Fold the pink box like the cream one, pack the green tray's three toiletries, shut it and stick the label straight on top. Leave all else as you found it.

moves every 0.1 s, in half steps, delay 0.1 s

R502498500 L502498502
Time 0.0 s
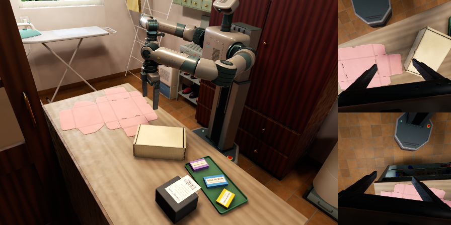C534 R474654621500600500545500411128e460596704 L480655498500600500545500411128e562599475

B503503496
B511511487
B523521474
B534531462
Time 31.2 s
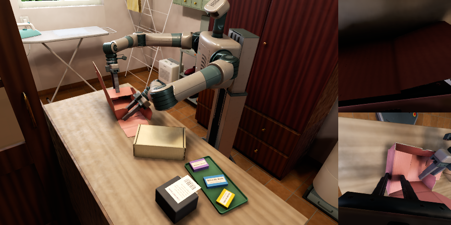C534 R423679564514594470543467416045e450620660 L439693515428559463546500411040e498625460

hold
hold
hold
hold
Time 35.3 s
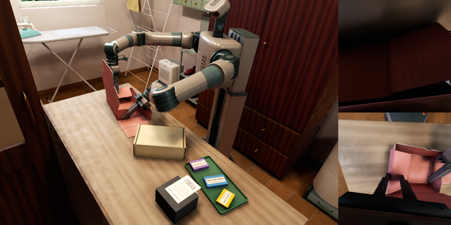C534 R422679564507598483545482412038e449616654 L440693512428558462547500411002e499626459

hold
R498548510 L502506500502500494538
L502498500e500484496
R498548510508500502507 L500494500
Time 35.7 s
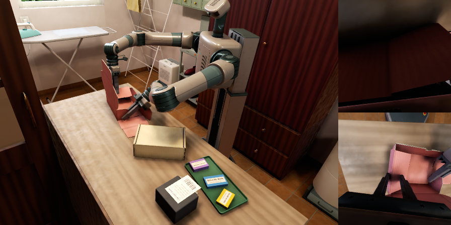C534 R422680564507598484545482412039e449616653 L440693513428559462546500411026e499626459

L500486500
L504464504
R498544510508500502510 L510446506
R498530508 L512440508e498458496
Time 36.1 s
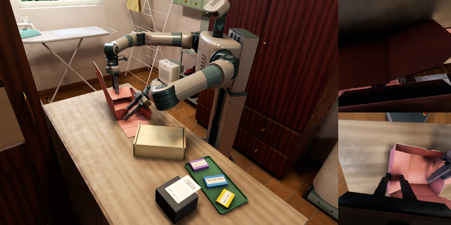C534 R422680564507598484545483412038e449616653 L441690513430560463546500411040e499623458

R500516506504500500500 L512444508500502498500e500462496
R500512506 L512448508498512492500e508450488
L512452508494522484500
R500512508506498502491 L514452506487538474500
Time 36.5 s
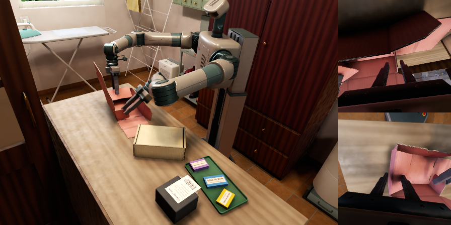C534 R422680564508598483545482412049e449616654 L442681514430562465544498410040e499617457

L514454508483548469500
R500512508 L516456508481558463500
R500512508504500502500 L520460511479564459510e549406464
L524464515477568455500e547408469
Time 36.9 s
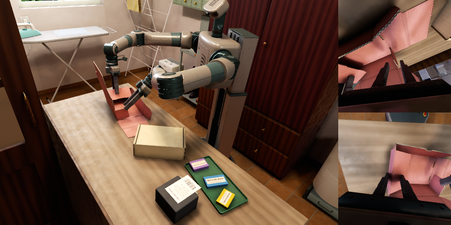C534 R422680564507598484545483413040e449616654 L444674515434571477518484403040e505605452

L531468519477572453529
L535476523476574451500
L539482525476574451520
L539490525476574451500
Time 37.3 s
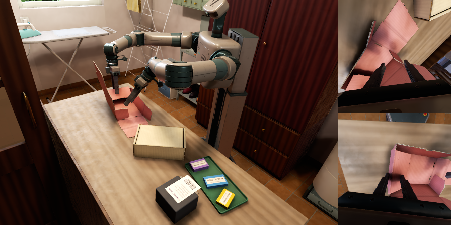C534 R422680564507599484545483412040e449616654 L449669517447584490474473407084e512591447

L541494525476572451519
L541498527477570453500
L541500527477566457518
L535512523479560461500e465484539
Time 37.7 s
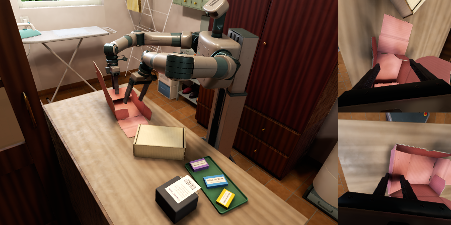C534 R422680564507599485545483412040e449616654 L455668521469595495434474429123e512584450

R502508506502500500503 L529522517483552467500e463494541
R502496506 L518534511487536476500
R502482504500500498500 L510540506494522486500
R502480504 L506544502
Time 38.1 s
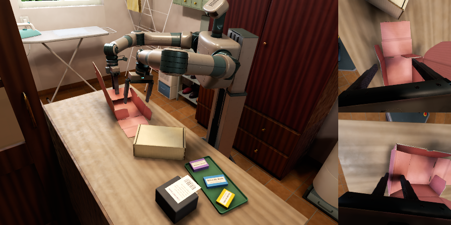C534 R422680564507599485545483412043e449616654 L459672524484598493414482452126e507581455

L504542500
L504534500
L500526500500500500494
L498518500
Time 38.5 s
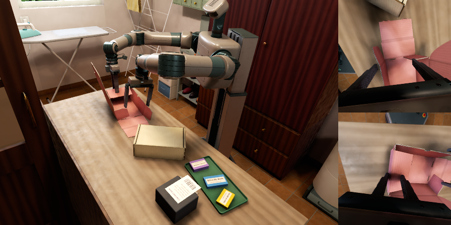C534 R422678564508598484545483412043e449615654 L460678524485599492413484454124e505585456

L496514498500500500485
L496514498
L496514496500500498486
L496514496
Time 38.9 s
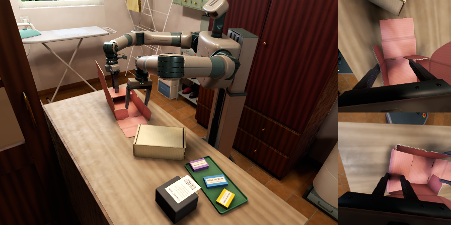C534 R422678565508598485545483412043e449615654 L459681523485599492413483454092e504587456

L498510498500500498496
L500508500
hold
hold
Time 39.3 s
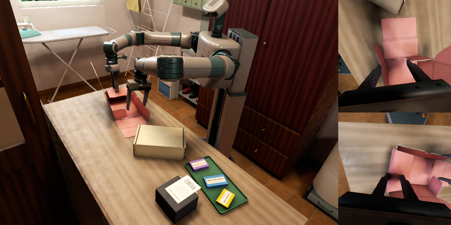C534 R422678565508598485545483412043e449615654 L458682523486599492412484455087e504588456

hold
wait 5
L506490498498506504523
L508482494496510508540
L506474488496510508535
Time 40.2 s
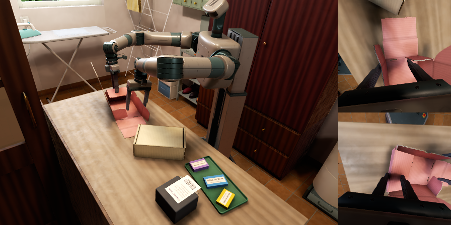C534 R422678565508598484545483412043e449615654 L458682523485599492412483456108e504588456

L502472486
L496480486
L494492490
L494504494
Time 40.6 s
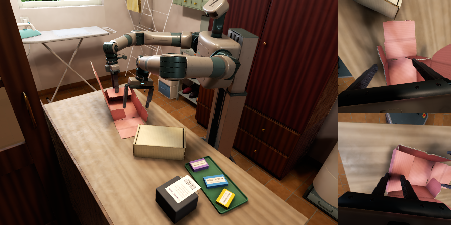C534 R422678565508598485545483412043e449615654 L458678521482598491411480459128e506586454

L500514498
L508518502e494506504
L516520508
L520520509
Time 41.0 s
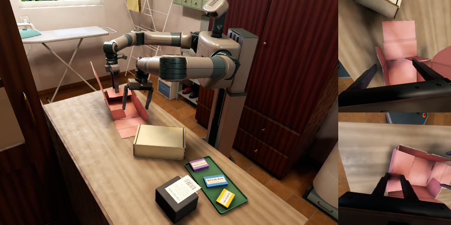C534 R422678565508598485545483412043e449615654 L458680520482598491411480459128e506587454

L522522511
L518522509
L512520506
L502514502
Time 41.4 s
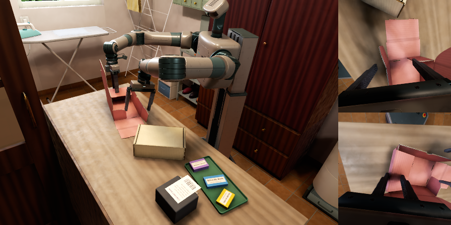C534 R422678565508599485545483412043e449615654 L461683522481598491411479459128e505588455

L496510498502500498492
L490504496
L488502494502500498482
L488502494
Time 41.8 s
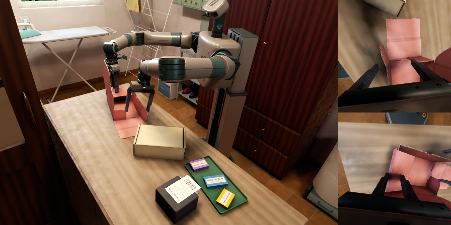C534 R422678565508598485545483412043e449615654 L460684521481598491411479459110e505589455

L488502492500500498490
L488502494
L490502494
hold
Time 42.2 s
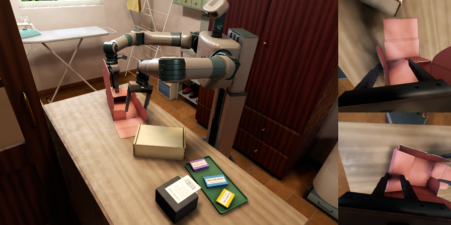C534 R422678565508598485545483412043e449615654 L458684520480598491411478459100e505589454

hold
hold
L500502500502500498492
hold
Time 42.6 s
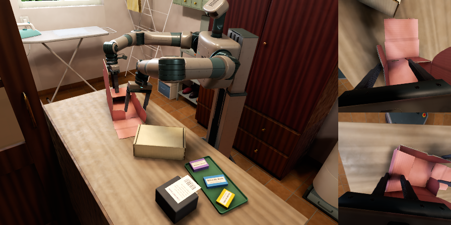C534 R422678565508598485545483412043e449615654 L457684520481598491411479459100e505589454

L502504500
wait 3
L504508500
L504512500
L500512498
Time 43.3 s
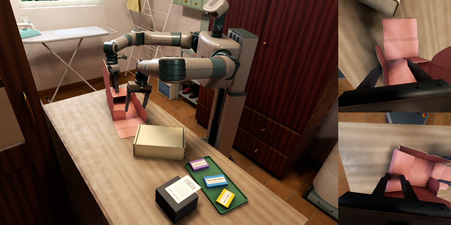C534 R422678565508598485545483412043e449615654 L457684520480598491411478459092e505589454

L498512496500500496492
L494510496
L494510494502500494486
L496510496502500494500
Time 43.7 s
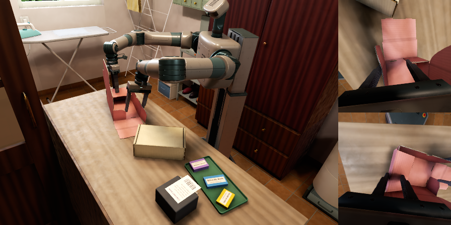C534 R422678565508598484545483412043e449615654 L456684519479597491412477459078e505589454

hold
L502512498
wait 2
R502500498500512500500
R504504496500522500500e500494502
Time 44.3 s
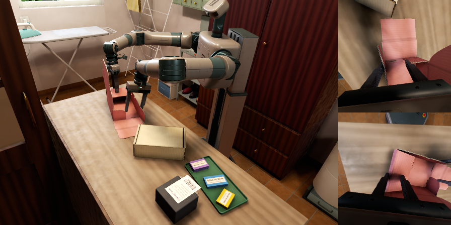C534 R422678565508598485545483412043e449615654 L455684519480598491411478460078e505589454

R504514496498522500500
R504524498496514500497
R502534500498506500500
R500540502502502500500
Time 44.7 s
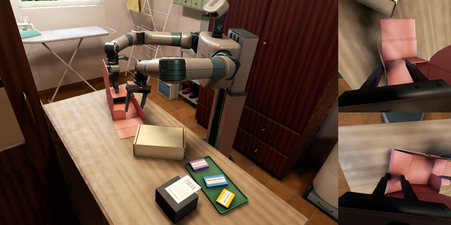C534 R422679564506598483536482408040e449615655 L455684519480597491411478460078e505589454

R500540502508500502500
R500536502512500506500
hold
hold
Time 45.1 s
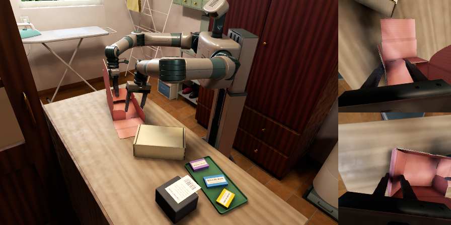C534 R422685565505599485535484408040e449617654 L455684519480597491411478460078e505589454

R500504500
hold
hold
R500518496508500502500
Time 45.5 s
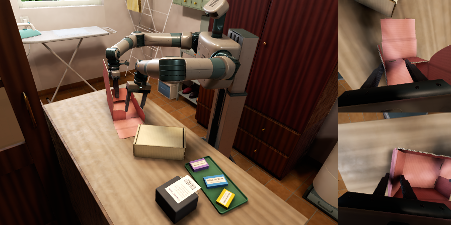C534 R422686565504599488536487407040e449617653 L455684519480597491411478460078e505589454

R500534492516500504503
R500546492522498505500
R500544494520498507500
R500532500514500506500
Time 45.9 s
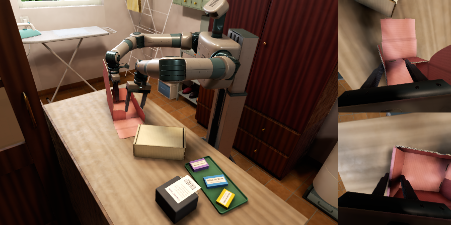C534 R422691564502600496536495407043e448618648 L455684519480597491411478460078e505589454

R500520504508500504500 L504510500
R496508514 L510500502
R495500520500500500460 L516482506
R493498522494500498460 L520448507e510466500
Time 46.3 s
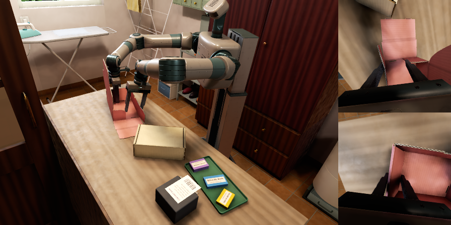C534 R422695564500600500536500407043e448619644 L455683519480598491411478460078e505589454

R495496518486500494462 L520416515e514446504
R498494512482500493500 L503404542502496500500
R502494508482500495500 L486418574506492504500
R502498504498500500500 L465450603516478510500
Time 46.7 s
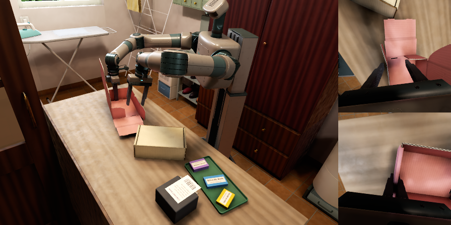C534 R421694567503600494536493407008e448620650 L458672522481598492411480458078e507582455

R500498500514500506500 L450474622528464515489e452500556
R500498500518500507500 L444492628539450523500
R502496498 L442498628547440529467
R502496500496500500500 L442498630551434530500
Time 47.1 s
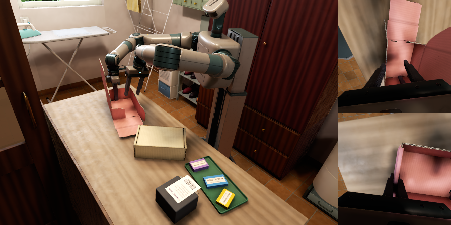C534 R420694567501600499536499407008e448619648 L449668541474596501423480439052e500580463

R502498502486500496500 L442498634553432532478
R502498502492500496500 L442498636551436530500e446554560
R502498502504500502500 L444502632547442529478e442558572
R502498500510500504500 L455514605537454523500
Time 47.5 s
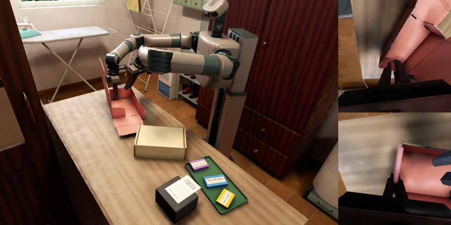C534 R420694567502600496536495407008e449620650 L440668561455588513453490412008e493587471

L470532573527468517500
R502498500504500502500 L485542538516482512500
L493546518
R504500500 L498544506
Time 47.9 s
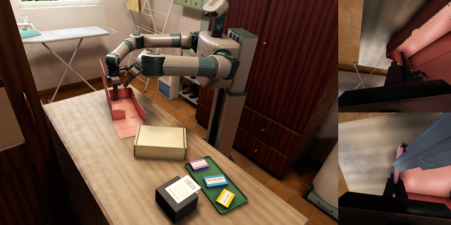C534 R420694567500600500536500407008e448619647 L434672573445582517471500404000e485596480

R506502500500500498510 L502546502
R506504498 L502554500
R502508500 L502558498e494536504
R498510500 L502558498e494530506
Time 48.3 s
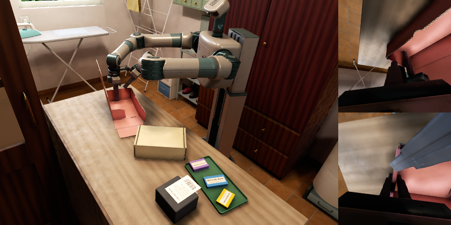C534 R421695567500600500537500407018e448619647 L434674574442579518471500404000e485600480

hold
R496506500500500500491
hold
hold
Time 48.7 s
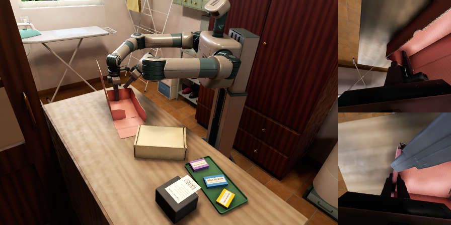C534 R421695567500600500537500407014e448620647 L434674573440578518471500404000e485601480

R498506498
R498506498502502500500
R498506498502502500496
R498506498502502500504
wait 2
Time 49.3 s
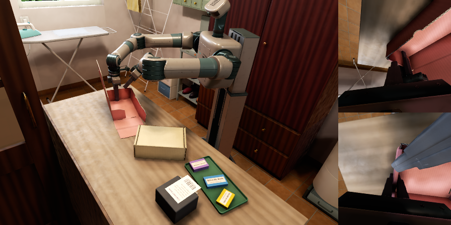C534 R421695568500600500537500407011e448620647 L434674573440578518471500404000e485601480

hold
R498506496502500500490
hold
L502560500
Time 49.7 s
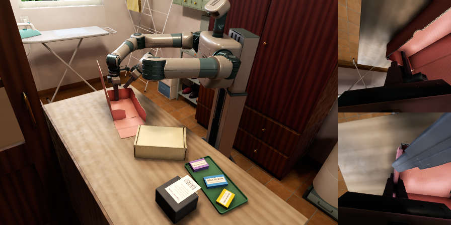C534 R421695568500600500537500407008e448620647 L434674573440578518471500404000e485601480

hold
hold
hold
R500504494500502500510
hold
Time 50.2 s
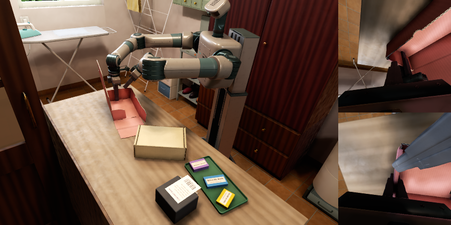C534 R421695568500600500537500407008e448620647 L434674573440578518471500404000e485601480

R500506496 L502556500
hold
hold
R498506498500500500491
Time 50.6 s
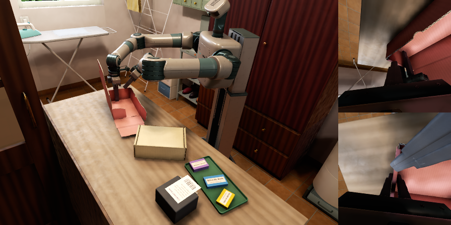C534 R421695568500600500536500407018e448620647 L434674574440578518471501404000e485601480

hold
hold
R500506496
hold
hold
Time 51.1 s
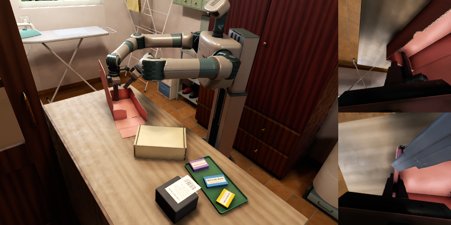C534 R421695568500600500537500407010e448620647 L434674573441578518471500404000e485601480

R500506496500500500495 L502530498
R500506496500500500495 L506506494498498488500
R500502496500502500495 L527482465501490480500
R498500498 L552462434507482474500e538456441
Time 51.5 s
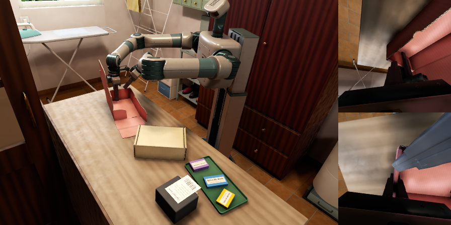C534 R421695567500600500538500407009e448620647 L434674573443580518472501404000e485600480

R494500500 L583458401513472466500e557456412
R494500504 L599462389517464459500e569464400
R486500506 L610482383521458453500e579484392
R478498509 L612492382522454449500
